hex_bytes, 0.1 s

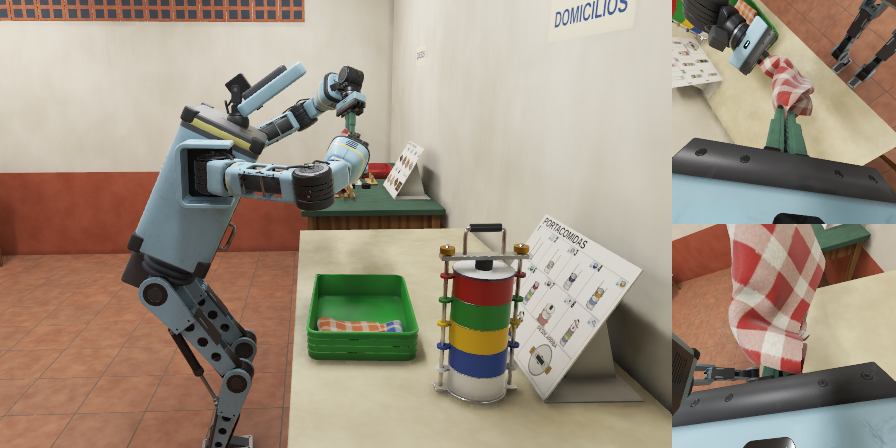R 31 294 1712, -10 55 83, 99 3 10, 2. L 49 150 1821, -2 85 -53, -56 43 71, 3. Base. Camera 580, 0 25 97, 100 0 0

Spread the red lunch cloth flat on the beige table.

81D80B7997E373C811FF17C484180D83D82E73DF23800800800
